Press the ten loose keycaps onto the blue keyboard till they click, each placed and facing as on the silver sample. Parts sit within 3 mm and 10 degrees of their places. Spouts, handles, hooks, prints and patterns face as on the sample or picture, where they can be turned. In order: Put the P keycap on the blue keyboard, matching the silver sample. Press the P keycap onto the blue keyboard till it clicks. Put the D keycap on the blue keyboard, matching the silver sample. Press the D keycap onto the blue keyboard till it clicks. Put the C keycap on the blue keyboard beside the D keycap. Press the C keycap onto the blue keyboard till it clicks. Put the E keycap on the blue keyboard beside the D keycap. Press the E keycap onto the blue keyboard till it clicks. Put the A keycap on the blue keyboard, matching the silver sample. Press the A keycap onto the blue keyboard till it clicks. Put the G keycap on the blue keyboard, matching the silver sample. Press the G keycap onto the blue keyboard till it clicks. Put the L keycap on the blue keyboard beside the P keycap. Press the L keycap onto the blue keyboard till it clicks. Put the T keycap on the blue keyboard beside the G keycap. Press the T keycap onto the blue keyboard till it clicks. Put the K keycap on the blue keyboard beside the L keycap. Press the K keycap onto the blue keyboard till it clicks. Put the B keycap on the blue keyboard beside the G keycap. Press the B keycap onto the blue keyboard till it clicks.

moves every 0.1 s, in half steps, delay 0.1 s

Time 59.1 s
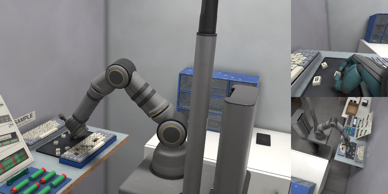C518 R426656580447573543563500577005t514526591i515551592m505536562e481565515

Rt501502499i501497499
R500498500m500500497
R500484500
R501466498t500503499i500497499m500500498
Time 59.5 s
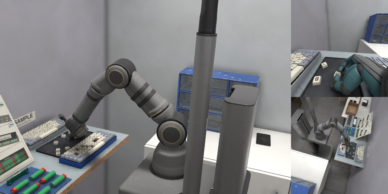C518 R426656580447573543563500578005t515526591i516550592m505536559e481564515

R505448488500498500500
R509440474500494500500
R514452453500490500500
R520472432500486500500
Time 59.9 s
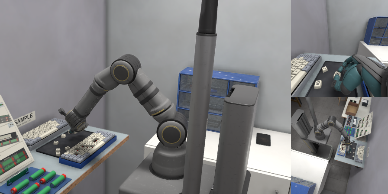C518 R427647577446573542561500579005t515526591i515550592m505536558e489558513

R524490414500484500500
R529496404500482500500
R529500398500484500500
R529502398498484501500
